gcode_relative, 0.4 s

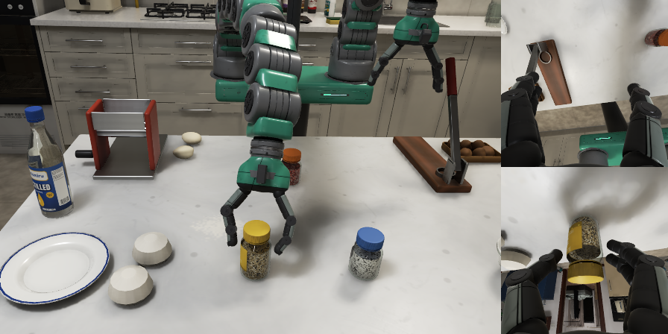R 953 -170 67, 50 -10 -86, 20 98 0, 65, tips 0 -42 145, 12 40 147, -12 41 146. L 603 185 255, 0 0 -100, -19 -98 0, 126, tips 0 75 145, 12 -74 147, -12 -74 147. Camera 1492 -209 510, -88 4 -48, 3 100 3

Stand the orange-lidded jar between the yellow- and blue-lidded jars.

T1 G91 G1 X-24.3 Y5.7 Z65.0 A0.0 B0.0 C0.0 S83.8
T1 M100 (thumb) 0.0 -5.0 0.0
T1 M100 (index) 0.0 5.0 0.0
T1 M100 (middle) 0.0 4.0 0.0
